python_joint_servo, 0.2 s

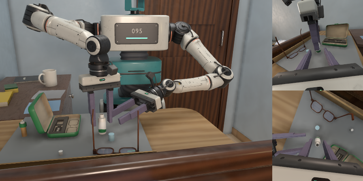R joints 107 32 -116 92 -75 73 -146, 496 -169 61, -1 0 -100, 35 -94 0, 48. L joints 46 31 -80 110 4 -21 -131, 466 -115 58, 49 -83 -25, -86 -51 0, 56. Torso joints 356. Base. Camera 1250 -148 401, -95 13 -29, 13 99 0
right.servo_j([1.868, 0.565, -2.026, 1.605, -1.314, 1.280, -2.555])
right.gripper.move(0.048)
left.servo_j([0.796, 0.549, -1.388, 1.920, 0.063, -0.365, -2.287])
left.gripper.move(0.056)
torso.move(0.356)
base.move(0.000, 0.000, 0.000)

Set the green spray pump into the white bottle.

right.servo_j([1.873, 0.567, -2.023, 1.606, -1.310, 1.286, -2.556])
base.move(0.000, 0.000, 0.001)
